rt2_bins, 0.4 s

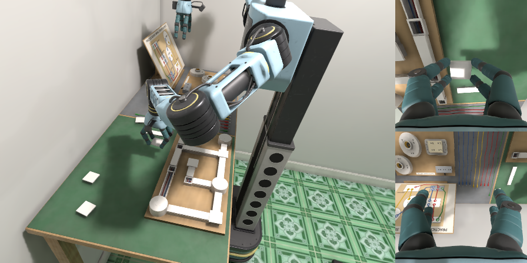R 390 -264 361, 0 0 -100, 0 100 0, 112, tips 19 -66 131, 19 66 131, -19 66 131, -19 -66 131. L 378 197 77, 1 1 -100, 100 -10 1, 35, tips 19 25 131, 19 -26 131, -19 -26 131, -19 25 131. Base. Camera 183 839 658, 6 -79 -62, -98 -15 10

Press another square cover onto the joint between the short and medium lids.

0 128 128 128 128 128 128 0 128 128 128 128 128 128 128 128 128 128 128 128 82 103 123 129 127 140 209 128 128 128 128 128 128 128 128 128 128 128 128 128 128 128
